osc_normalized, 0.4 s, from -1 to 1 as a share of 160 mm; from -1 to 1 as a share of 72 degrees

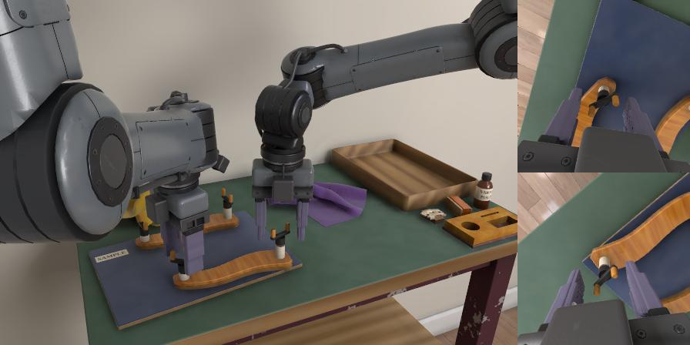R 286 -109 76, 0 0 -100, 46 89 0, 55. L 304 57 65, 0 0 -100, 98 21 0, 55. Base. Camera -294 221 480, 82 -41 -41, -44 -90 0

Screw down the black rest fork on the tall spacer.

[0.003, -0.001, -0.001, 0.000, 0.002, 0.495, 0.30, -0.001, 0.003, -0.002, -0.001, -0.002, 0.496, 0.30, 0.000, 0.000, 0.000]
